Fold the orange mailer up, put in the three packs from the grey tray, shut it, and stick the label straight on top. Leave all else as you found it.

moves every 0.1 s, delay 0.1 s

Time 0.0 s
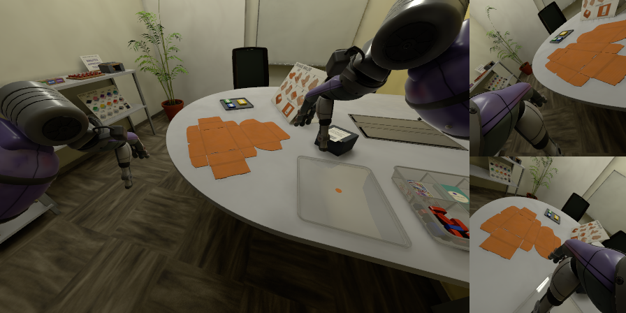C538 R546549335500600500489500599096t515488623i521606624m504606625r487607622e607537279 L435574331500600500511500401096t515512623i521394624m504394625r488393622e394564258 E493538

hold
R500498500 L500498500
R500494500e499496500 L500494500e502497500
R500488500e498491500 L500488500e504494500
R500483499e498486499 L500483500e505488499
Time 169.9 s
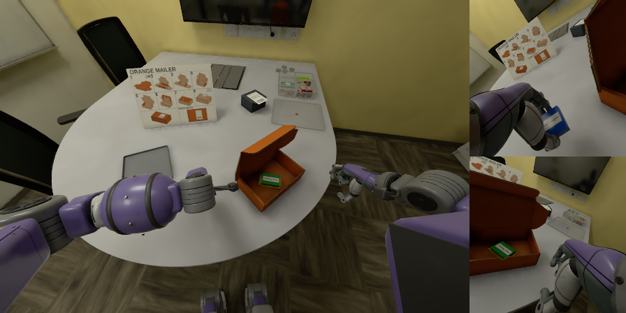C553 R583621309476597500501500600029t516517607i516577607m506543574r490540566e623553219 L480628309500600500531500405046t515485624i524425625m507424625r490458556e415581271 E494552

L547494472499513500500e533511511
L547495477499513500500e535509512
L547495484500513500500e536506512
L545496497500512500500e534502513
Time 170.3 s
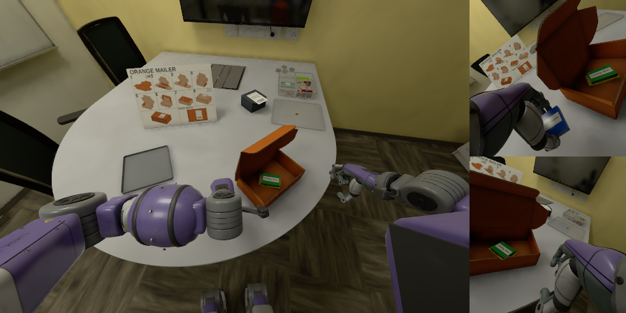C553 R583621310476597500501500600029t516517607i516577607m506543574r490540566e623553219 L500626299500600500512500401046t515485624i524425625m507424625r490458556e429585276 E494552

L543497509500512500500e532498514
L541499522499511499500e529493515
L539500531499511499500e527490515
L538500538500510499500e527488515
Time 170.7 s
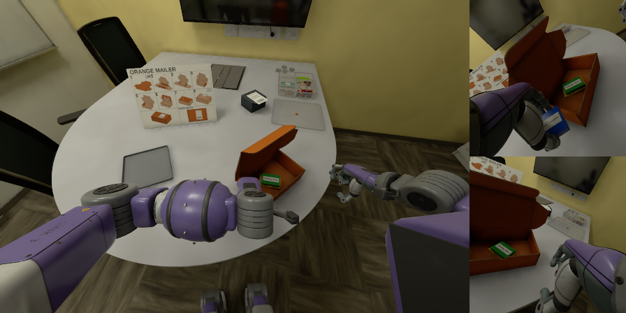C553 R583621310476597500500500600029t516517607i516577607m506543574r490540566e623553219 L517625303500600499496499400046t515485624i524425625m507424625r490458556e442583282 E494552

R500500500 L539502541501510499500e529487514
L536504542501509499500
L533509542500508499500
L525519542500505499500t500487498i500506499m499505499r500499499
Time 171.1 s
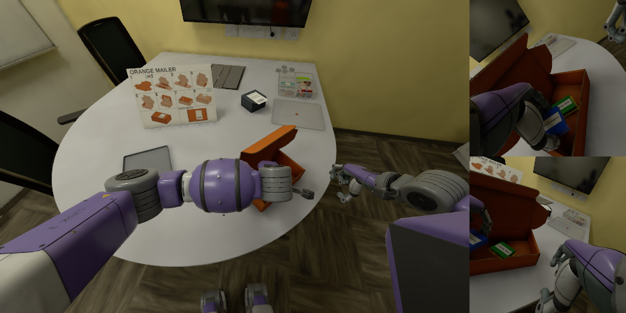C553 R583621310476597500501500600029t516517607i516577607m506543574r490540566e623553219 L533627320499600500482500402046t515485624i524425625m507424625r490458556e454578286 E494552

L517528540
L507532527
L501531512e509506495
L498524502
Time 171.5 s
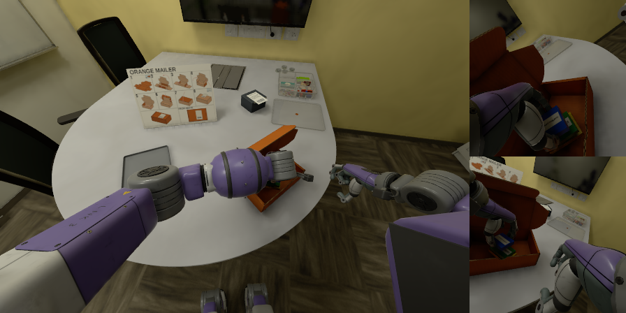C553 R583621310476597500501500600029t516517607i516577607m506543574r490540566e623553219 L539638333500600499479499402045t515484624i524424625m506424625r490457555e463579285 E494552

L499515500501500500500t500491499i500505499m500504499
L500508500t500497500i500502500m500502500
Lt500501500i500499500m500499500
Lt500501500i500498500m500499500
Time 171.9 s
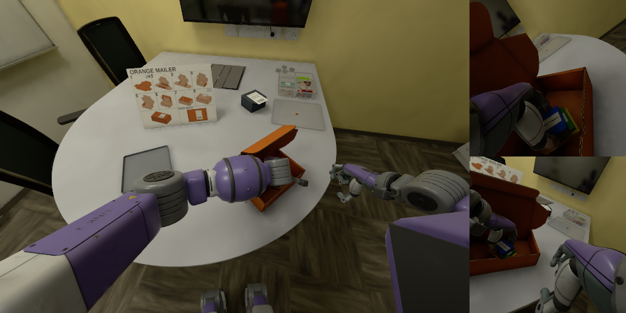C553 R583621310476597500500500600029t516517607i516577607m506543574r490540566e623553219 L539643333500600500479500402046t514485624i524424625m506424626r490457555e464580284 E494552

Lt500501500i500498500m500498500
Lt500502500i500498500m500497500
Lt500505500i500494500m500494500r500501502
Li500493500m500494500r500501505
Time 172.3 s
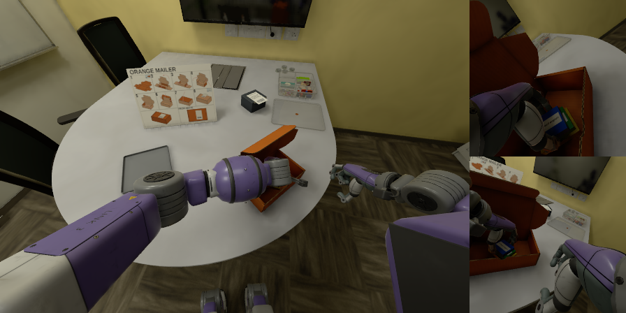C553 R583621310476597500501500600029t516517607i516577607m506543574r490540566e623553219 L539643333500600500479500402052t514488625i524421625m506420626r490457555e463580284 E494552

Lr500501505
Li499498500r500501505
L500498500t501500500r500501505
L500489500r500501505
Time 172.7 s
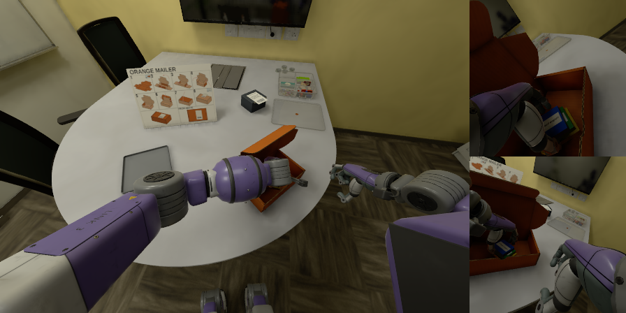C553 R583621310476597500501500600029t516517607i516577607m506543574r490540566e623553219 L539643333500600500479500402061t514491625i524415625m506416626r490459562e463580284 E494552

L500478499r500501503
L501469491
L500465482e490492507
L496468471e486495505
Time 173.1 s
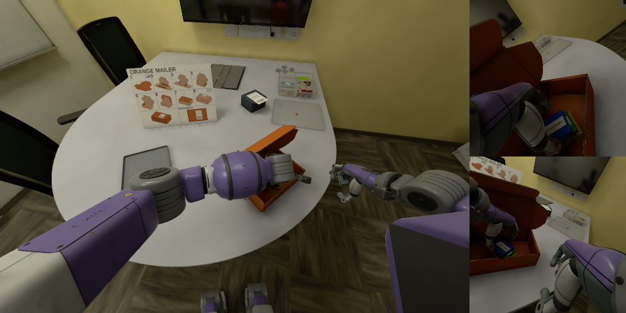C553 R583621310476597500500500600029t516517607i516577607m506543574r490540566e623553219 L539634330500600500479500402061t515491625i523415625m506415626r490460566e460578286 E494552

L490476466500498500500e483500501
L479485463499495500500e478506497
L471492465499493500500
L466497467499492501500
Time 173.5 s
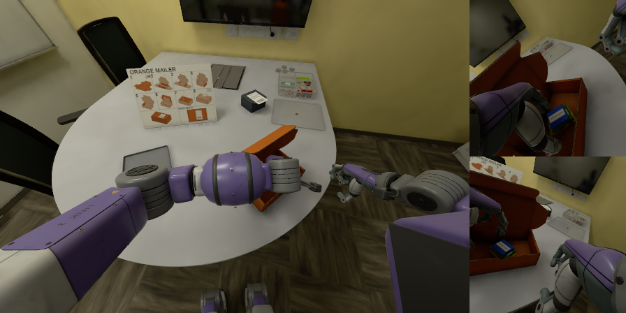C553 R583621310476597500500500600029t516517607i516577607m506543574r490540566e623553219 L533625317501600500483500401061t515491625i523415625m506415626r490460566e451579285 E494552

L464498466499491501500
L463498467500491501500e473510488
L462499466500491500500e473509488
L462499466500491500500e474508486
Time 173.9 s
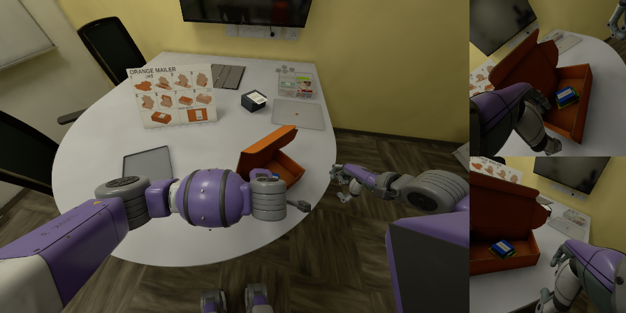C553 R583621310476597500500500600029t516517607i516577607m506543574r490540566e623553219 L518623303500600501495501400061t515491625i523415625m506415626r490460566e440583281 E494552

L466499469499492501500e478508486
L479499480499495501500
L491501492
hold
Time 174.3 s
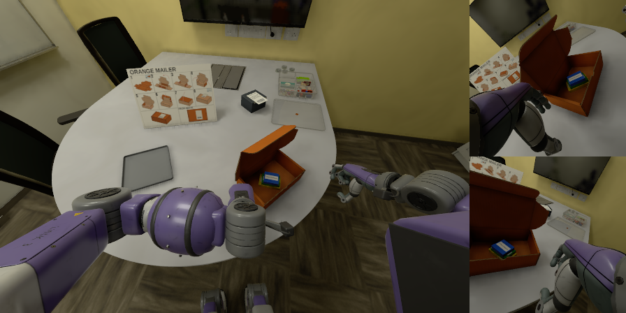C553 R583621310476597500501500600029t516517607i516577607m506543574r490540566e623553219 L507623293501600500504500400061t515491625i523415625m506415626r490460566e434586277 E494552

hold
hold
Lt500502500i499497500m500505498
Lt500509501i497490501m499519489
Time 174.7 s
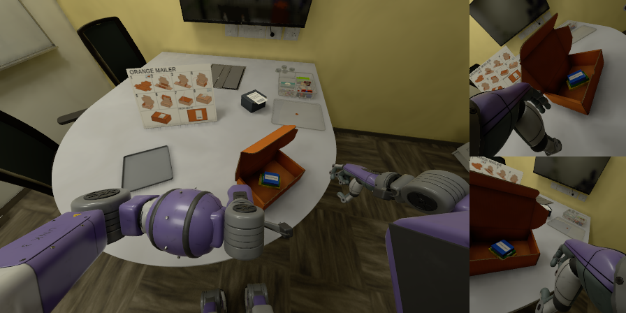C553 R583621310476597500500500600029t516517607i516577607m506543574r490540566e623553219 L507623293500600500504500400061t515492625i523414625m506417625r490460566e434586277 E494552

Lt500516500i494487500m499537469
Lt500517498i494484498m500533461
Lt500511498i495489498m501517464
hold
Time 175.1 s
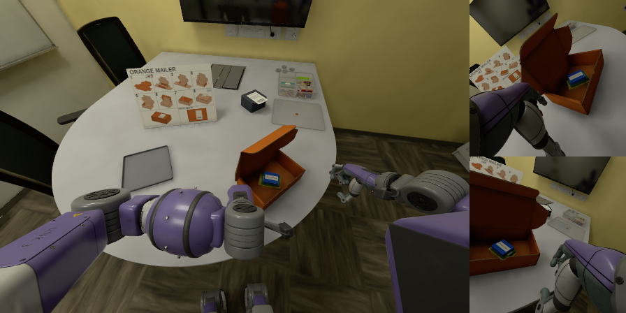C553 R583621310476597500500500600029t516517607i516577607m506543574r490540566e623553219 L507623293500600500504500400070t515510624i516395624m506456583r490460566e434586277 E494552

Lm501501492
Lt500501500m500500497
hold
B500498501
B499496503
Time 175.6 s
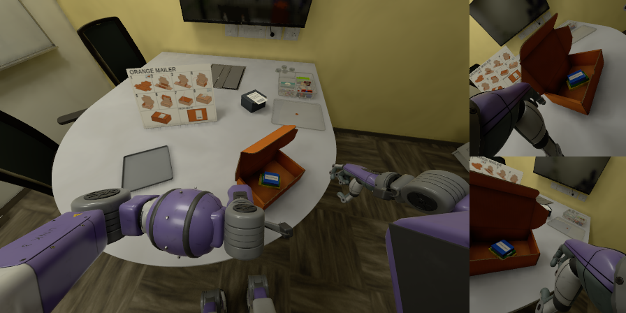C553 R583621310476597500500500600029t516517607i516577607m506543574r490540566e623553219 L507623293500600500504500400072t515513623i515396624m506456574r490460566e434586277 E494552

B499493506
B498489508
B498486510
B498483512
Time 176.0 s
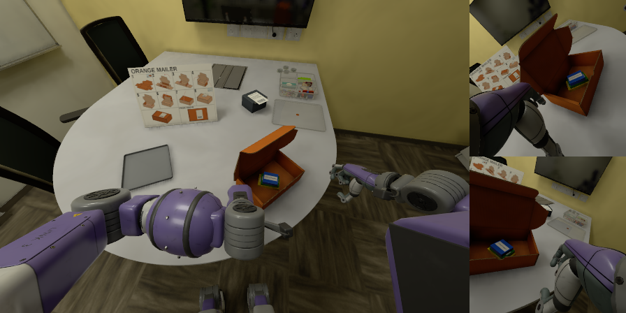C553 R583621310476597500501500600029t516517607i516577607m506543574r490540566e622553218 L507623293500600500504500400072t515512623i515396624m506456574r490460566e433586277 E494552

B498480514
B497477516
B497474518
B496472520
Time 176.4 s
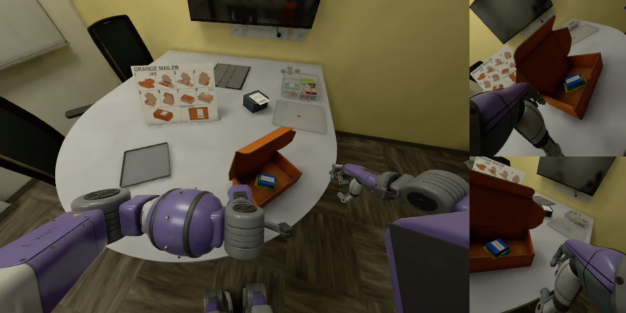C553 R583621310476597500501500600029t516517607i516577607m506543574r490540566e623553219 L507623293500600500504500400072t515512623i515396624m506456574r490460566e434586277 E494552

B496470522
B496468524
B496465525
L501500500 B496464526
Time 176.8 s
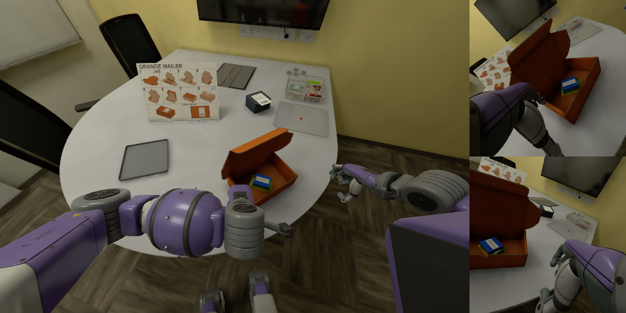C553 R583621310476597500501500600029t516517607i516577607m506543574r490540566e623553219 L507623293500600500504500400072t515512623i515396624m506456574r490460566e434586277 E494552

B496462527
B495461529
B495460529
B495459529
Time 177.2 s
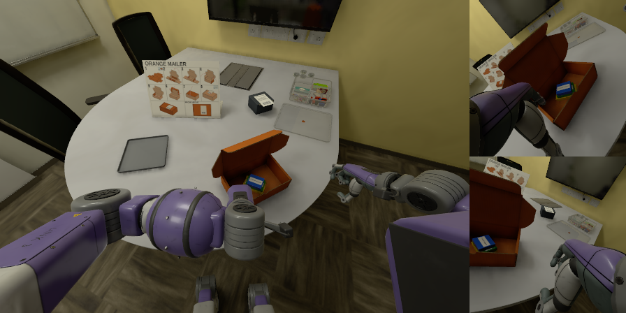C553 R583621310476597500500500600029t516517607i516577607m506543574r490540566e621553218 L507623293500600500504500400072t515512623i515396624m506456574r490460566e432586278 E494552

B495459529
B495458530
B495457531
B496458530
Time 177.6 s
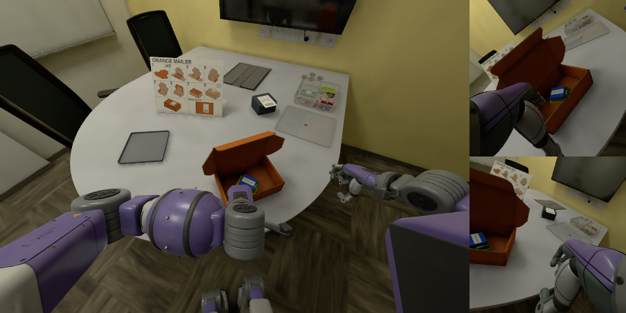C553 R583621310476597500501500600029t516517607i516577607m506543574r490540566e621553218 L507623293500600500504500400072t515512623i515396624m506456574r490460566e432586278 E494552

B496459529
B495459530
B495460530
B495462528
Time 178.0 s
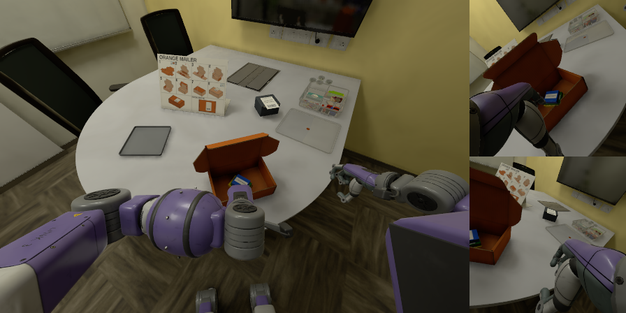C553 R583621310476597500501500600029t516517607i516577607m506543574r490540566e622553219 L507623293500600500504500400072t515512623i515396624m506456574r490460566e434586277 E494552

B496463526
B496464525
B496466524
B496469523
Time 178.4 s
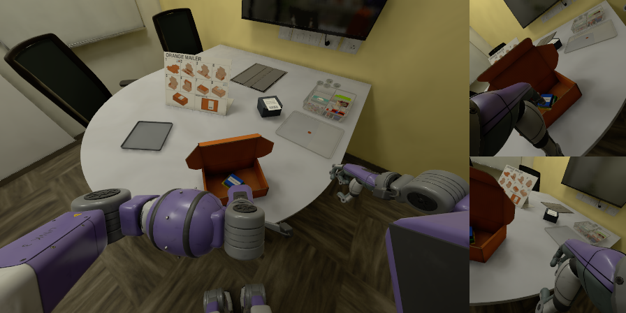C553 R583621310476597500500500600029t516517607i516577607m506543574r490540566e622553219 L507623293500600500504500400072t515512623i515396624m506456574r490460566e434586277 E494552

B496471521
B497473520
B497475518
B497478516
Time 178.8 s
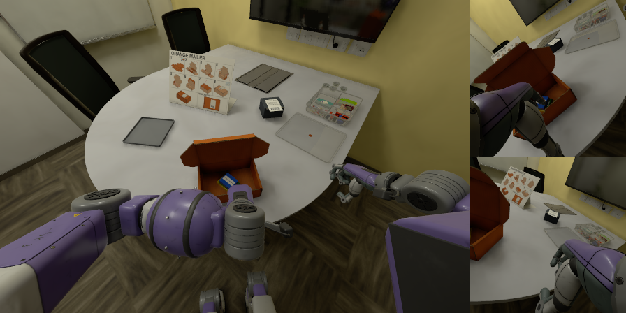C553 R583621310476597500500500600029t516517607i516577607m506543574r490540566e621553218 L507623293500600500504500400072t515512623i515396624m506456574r490460566e433586277 E494552

B497481513
B498484512
B498487509
B499490507
